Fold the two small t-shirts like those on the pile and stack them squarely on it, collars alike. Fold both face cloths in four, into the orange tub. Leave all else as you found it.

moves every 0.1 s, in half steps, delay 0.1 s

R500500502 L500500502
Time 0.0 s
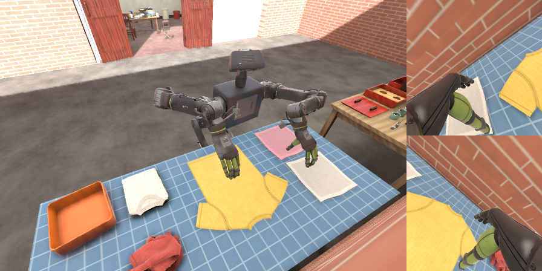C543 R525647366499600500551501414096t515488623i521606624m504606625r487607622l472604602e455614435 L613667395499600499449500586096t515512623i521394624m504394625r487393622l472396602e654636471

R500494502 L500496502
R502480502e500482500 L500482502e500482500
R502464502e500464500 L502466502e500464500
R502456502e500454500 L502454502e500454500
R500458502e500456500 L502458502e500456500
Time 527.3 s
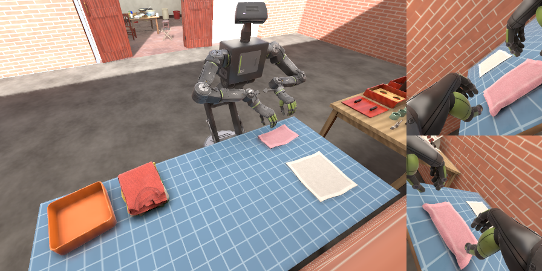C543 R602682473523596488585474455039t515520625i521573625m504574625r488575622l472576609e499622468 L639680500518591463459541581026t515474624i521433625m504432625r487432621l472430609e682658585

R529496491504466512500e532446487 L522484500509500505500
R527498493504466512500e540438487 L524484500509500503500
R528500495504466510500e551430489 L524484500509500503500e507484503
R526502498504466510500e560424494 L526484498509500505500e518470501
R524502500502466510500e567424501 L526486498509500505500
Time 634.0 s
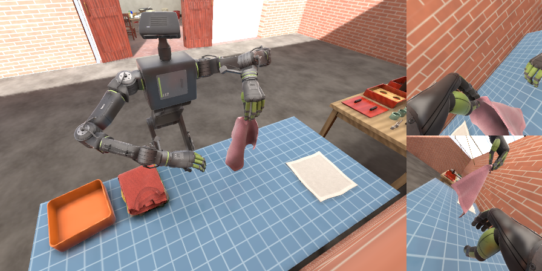C543 R492666377546588507587453513050t515514624i521579626m504579625r488580621l472582610e379635394 L544611398502597474491526596000t512462625i520448626m503445627r487453622l473451609e577591499

R492484538485506507500
R492478548481508507500 L498500502
R494478552481506507500
R497478555479506508500
R500478559477506508500
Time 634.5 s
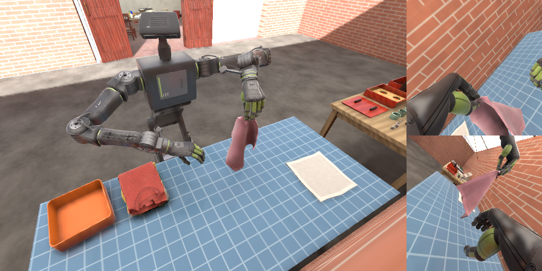C543 R491661387541591492591460515050t515514624i521580626m504579625r488580621l472582610e374625393 L544611398502597474491526596000t512462625i520448626m503445627r487453622l473451609e577591499

R504478560477506508500
R510478559475508508500
R515478556473508509500
R519478556471506509500
R525478555469506509500e580492479
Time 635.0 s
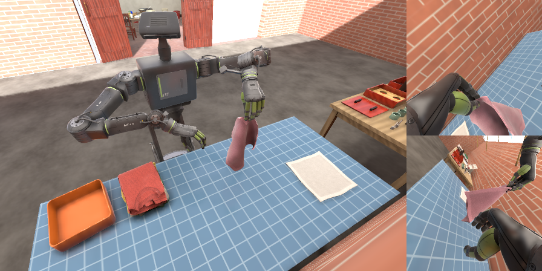C543 R493655402533589468594472517050t515514624i521579626m504579625r488580621l472582610e384624390 L544611398502597474491526596000t512462625i520448626m503445627r487453622l473451609e577591499

R532480558469506509500
R538480559467504510500
R543482562465502510500
R549484561467502508500
R550486559469502507500
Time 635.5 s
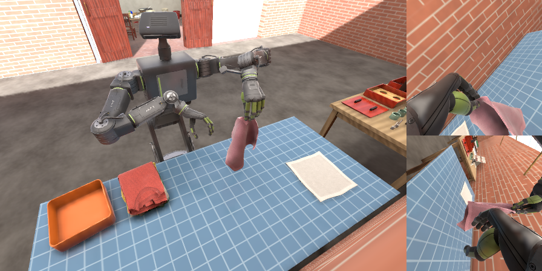C543 R502649416524577441597485521050t515514624i521580626m504579625r488580621l472582610e415621388 L544611398502597474491526596000t512462625i520448626m503445627r487453622l473451609e577591499

R553490552471502509500e627470530
R555494550477500508500e611470536
R556498543481500505500
R555502536485500505500
R556502529488500502500
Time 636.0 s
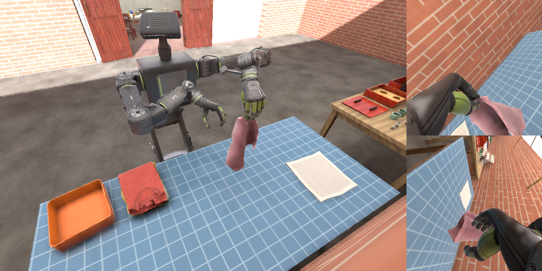C543 R518646429519563425598496522050t515514624i521580626m504579625r488580621l472582610e444615397 L544611398502597474491526596000t512462625i520448626m503445627r487453622l473451609e576591499

R557502527490500502500
R555502523492500503500
R548504520494500503500
R526504512
R507502505
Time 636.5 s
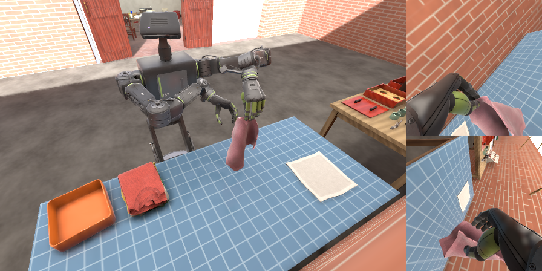C543 R532647435517557420598501521050t515514624i521580626m504579625r488580621l472582610e456614406 L544611398502597474491526596000t512462625i520448626m503445627r487453622l473451609e577591499

R496500501500498498500
R496500501
hold
hold
hold
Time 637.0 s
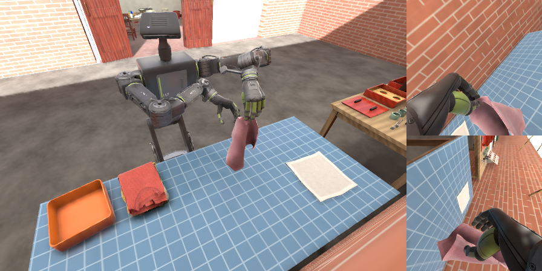C543 R533647435518557420598500522050t515514624i521580626m504579625r488580621l472582610e456614406 L544611398502597474491526596000t512462625i520448626m503445627r487453622l473451609e577591499

hold
hold
hold
hold
hold
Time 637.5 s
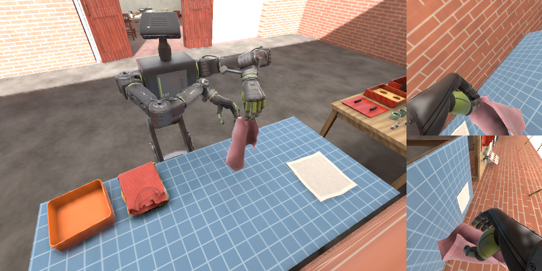C543 R533647435518557420598500522050t515514624i521580626m504579625r488580621l472582610e456614406 L544611398502597474491526596000t512462625i520448626m503445627r487453622l473451609e577591499

hold
hold
hold
hold
R502512486
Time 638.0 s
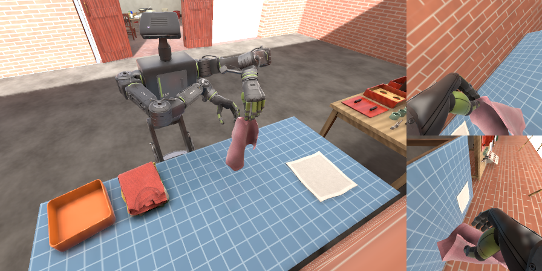C543 R533647435518557420598500522050t515514624i521580626m504579625r488580621l472582610e456614406 L544611398502597474491526596000t512462625i520448626m503445627r487453622l473451609e577591499

R507522470e486520490
R510526462e480538487
R508526462e480538489
R508526464e480532489
R509526466e481540493
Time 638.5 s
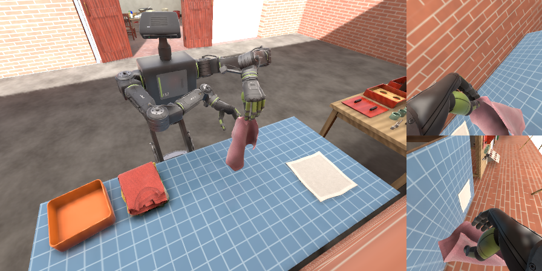C543 R535652426518557420598500522050t515514624i521580626m504579625r488580621l472582610e451622403 L544611398502597474491526596000t512462625i520448626m503445627r487453622l473451609e577591499

R506522473
R502516477
R501514482
R502512486
R501508492
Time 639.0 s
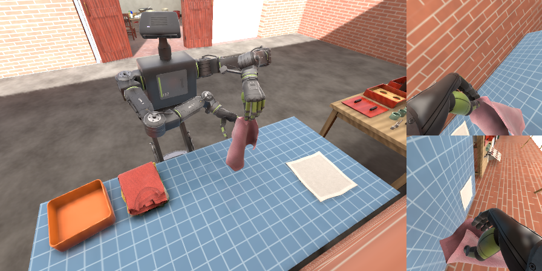C543 R537657419518557420598500522050t515514624i521580626m504579625r488580621l472582610e448627402 L544611398502597474491526596000t512462625i520448626m503445627r487453622l473451609e577591499

hold
R496500501
hold
hold
Rt500506500i500495500m500495500r500495500l500496500
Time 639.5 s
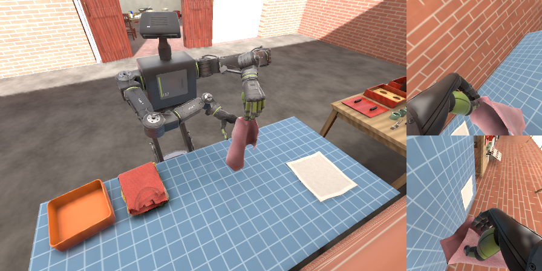C543 R537658419518557420598500522050t515514624i521580626m504579625r488580621l472582610e448627402 L544611398502597474491526596000t512462625i520448626m503445627r487453622l473451609e577591499

hold
Ri500494500m500495500r500495500l500496500
Rt500504500i500494500m500495500r500495500l500496500
Rt500504500i500494500m500495500r500495500l500496500
Rt500504500i500494500m500495500r500496500l500496500
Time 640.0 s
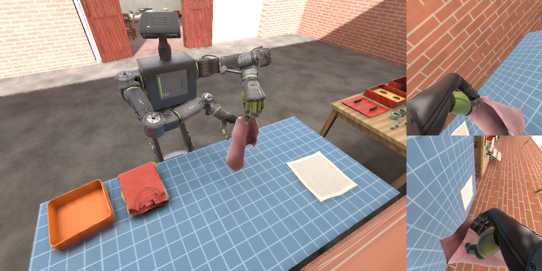C543 R537658419518557420598500522034t515522624i521570626m504571625r488572621l472575609e448627402 L544611398502597474491526596000t512462625i520448626m503445627r487453622l473451609e577591499

Rt500504500i500494500m500495500r500496500l500496500
Rt500504500i500494500m500496500r500496500l500495500
Rt500505500i500494500m500495500r500496500l500495500
Rt500505500i500494500m500495500r500496500l500495500
Rt500505500i500493500m500495500r500496500l500494500
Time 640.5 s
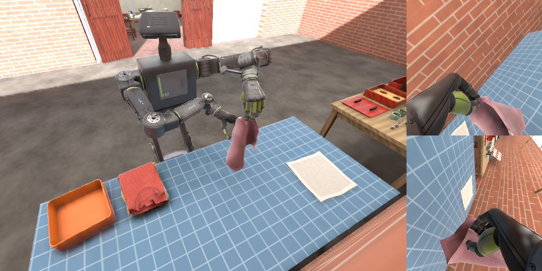C543 R537658419518557420598500522019t515528625i521561626m504564625r488565621l472568610e448627402 L544611398502597474491526596000t512462625i520448626m503445627r487453622l473451609e577591499

Rt500505500i500493500m500495500r500496500l500494500
Rt500505500i500493499m500495500r500496500l500494500
Rt500505500i500493499m500495500r500496500l500494500
Rt499505500m500495500r500496500l500494500
Rt499505500i500495500m500495500r500496500l500494500
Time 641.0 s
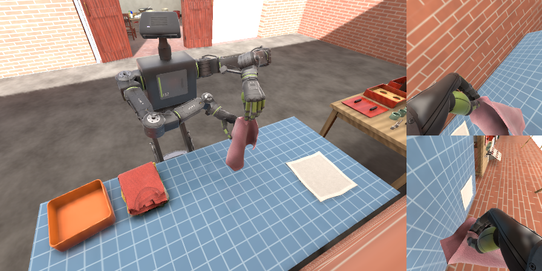C543 R537658419518557420598500522004t515535625i521552626m504556625r488559621l472558610e448627402 L544611398502597474491526596000t512462625i520448626m503445627r487453622l473451609e577591499

Rt500506500i500495499m500495500r500496500l500494500
Rt500507499m500495500r500496500l501494500
Rt500506499m500494499r500495500l501494499
Ri499496499m500498499r500493500
Rt501517495i499491497m500496498r500493500
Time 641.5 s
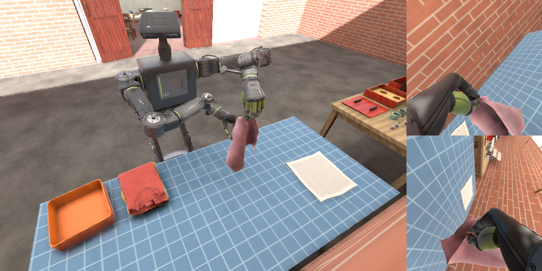C543 R537658419518557420598500522001t515535626i522551626m504551626r487552622l473549609e448627402 L544611398502597474491526596000t512462625i520448626m503445627r487453622l473451609e577591499

Rt503529489i498485494m501493496
Rt504537483i497480491m501490495
Ri497480491
hold
Rt504535483
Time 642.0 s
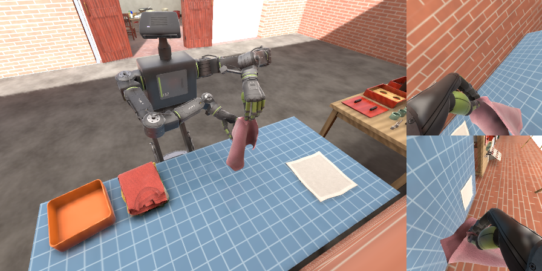C543 R537658419518557420598500522000t515539625i522551626m505552626r488547621l473549609e448627402 L544611398502597474491526596000t512462625i520448626m503445627r487453622l473451609e577591499

Rm500490494
hold
hold
hold
hold
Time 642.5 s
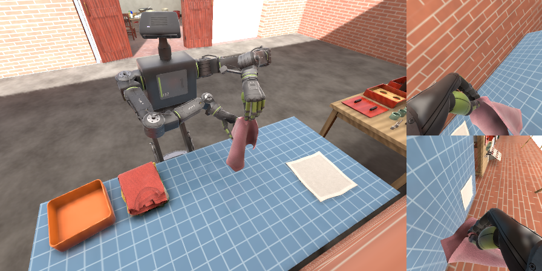C543 R537658419518557420598500522000t513540625i522551626m503552626r488547621l473549609e448627402 L544611398502597474491526596000t512462625i520448626m503445627r487453622l473451609e577591499

hold
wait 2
R503496516509498503500 L508506501502508500500
R509492529519496503500 L520512501506518499500
R512488538523494504500 L529518501508524499500
R512486538523494506500 L531520503508528499500
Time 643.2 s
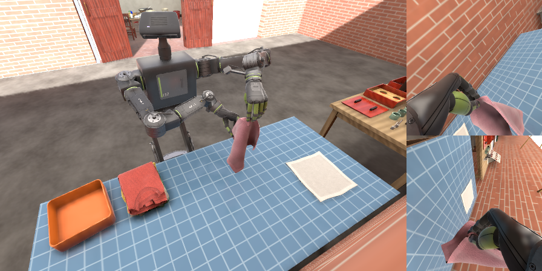C543 R539657424518566427597500524000t512541625i522550626m503552626r488547621l473549609e450627403 L548613398500597478502522597000t513462625i520448626m503446627r487453622l473451609e577593500

R513484540528492508500e517476507 L531520503508530499500
R513482540530492507500e515464504 L533522503508532499500
R515478544530492507500e517456505 L535526504508534499500
R517478544530492509500e517456507 L538528508508534499500
R517478542532492511500e516464510 L538530510508536497500
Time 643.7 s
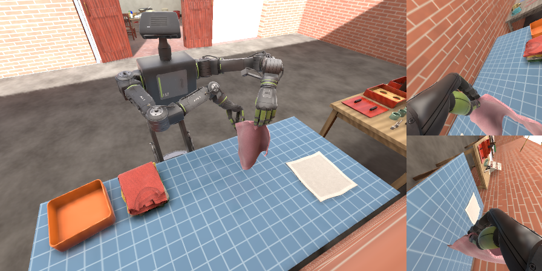C543 R544652436516584449595500531000t512541624i522550626m503553626r488547621l473549609e454618405 L558620400495599486532515594000t513462625i520448626m503446627r487453622l473451609e578599499

R517474542532492509500e514466510 L536532510509538494500
R518472537532492509500e516460510 L535534512509536494500
R518474536532490511500 L535536516509536494500
R519472531530490511500 L532532519507536495500
R519474529528492512500 L530530519505534495500
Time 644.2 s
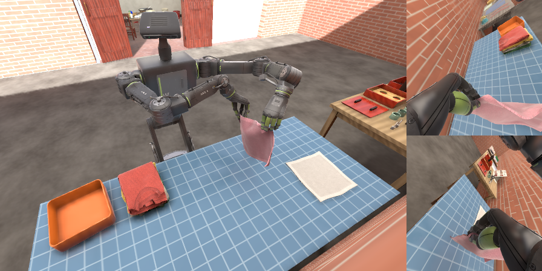C543 R549645447510597477592500539000t512541624i522550625m503553626r488547621l473549609e459611409 L568629404496600495562507578000t514462625i520448626m503446627r487453622l473451609e577603494

R518476525526492510500e515454518 L528532520505530495500e496506488
R516478524526494510500e513444516 L525530518505528493500e495504481
R515478518522496509500e515464520 L521526517505526493500i499520491
R513484516519494507500e515484520 L519524515505522495500
R507486507511496504500 L512514508504514497500
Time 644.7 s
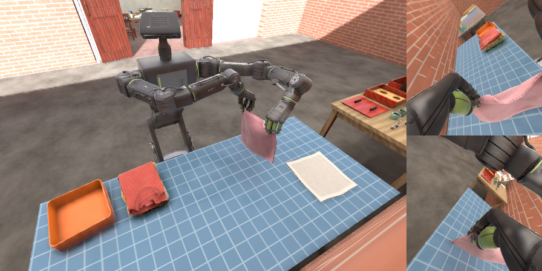C543 R554640453501600499590500544000t512541624i522549625m503553626r488547621l473549609e463602414 L576636408500600500580500560000t514462625i520448626m503446626r487453622l473451609e576604489

L501506504
hold
hold
hold
hold
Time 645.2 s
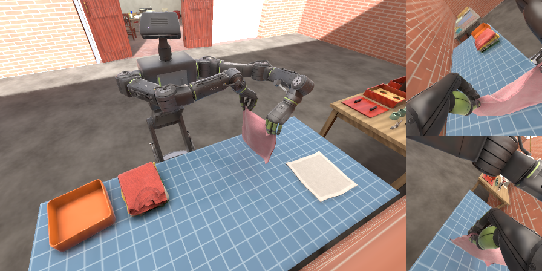C543 R554639453500600500589500545000t512541624i522549625m503553626r488547621l473549609e464602415 L576637409500600501581499558000t514462625i520448626m503447626r487453622l473451609e576605488

L498500500
L498500498
R496502501
L496500501
hold
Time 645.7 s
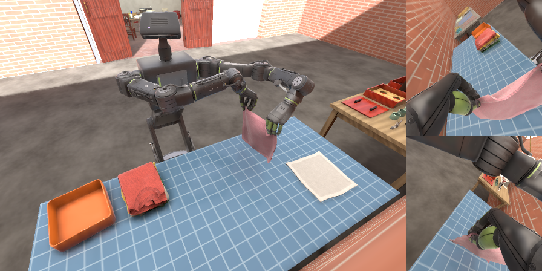C543 R554639453500600500590500545000t512541624i522549625m503553626r488547621l473549609e464602415 L576637408500600501581499558000t514462625i520448626m503447626r487453622l473451609e576605488

R498500500
hold
hold
hold
hold
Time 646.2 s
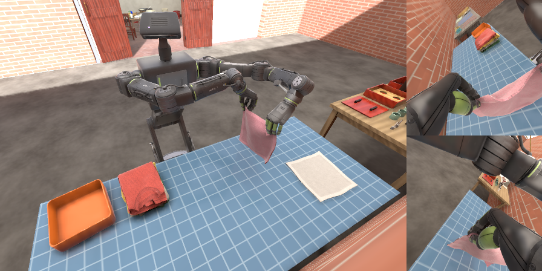C543 R554639453500600500589500545000t512541624i522549625m503553626r488547621l473549609e464602415 L576637408500600501581499558000t514462625i520448626m503447626r487453622l473451609e576605488

hold
hold
hold
hold
hold
